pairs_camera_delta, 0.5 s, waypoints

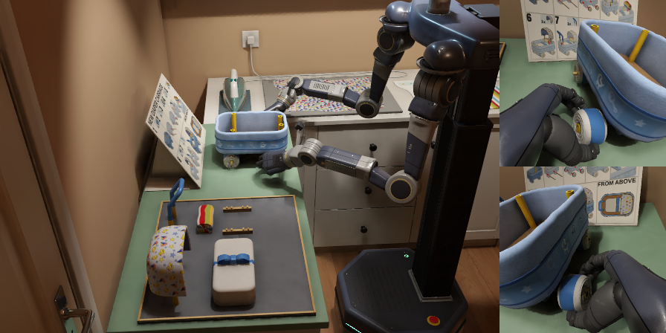R 82 -128 1971, 3 97 -23, -100 3 2, 51, tips 15 13 124, 24 80 125, 6 78 125, -10 42 56, -22 42 51. L 83 -9 1776, 2 23 97, 100 -3 -2, 51, tips 16 -13 124, 24 -79 125, 6 -79 125, -10 -43 56, -22 -42 51. Base. Camera 973, -3 -85 -53

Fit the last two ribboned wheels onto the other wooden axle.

R: position x=+0 y=+18 z=-27 rotation rx=-6.0 ry=+0.0 rz=+0.2 grip=-15 thumb thumb_x=+2 thumb_y=+23 thumb_z=-4 index index_x=-1 index_y=-12 index_z=-2 middle middle_x=+0 middle_y=-11 middle_z=-3 ring ring_x=+0 ring_y=+0 ring_z=+0 little little_x=+0 little_y=+0 little_z=+0 | L: position x=+0 y=-16 z=+29 rotation rx=+6.0 ry=-0.2 rz=-0.1 grip=-15 thumb thumb_x=+2 thumb_y=-23 thumb_z=-4 index index_x=-1 index_y=+12 index_z=-1 middle middle_x=+0 middle_y=+10 middle_z=-2 ring ring_x=+0 ring_y=+1 ring_z=+0 little little_x=+1 little_y=+1 little_z=+1 | base forward=+0 left=+0 turn_left=+0.0
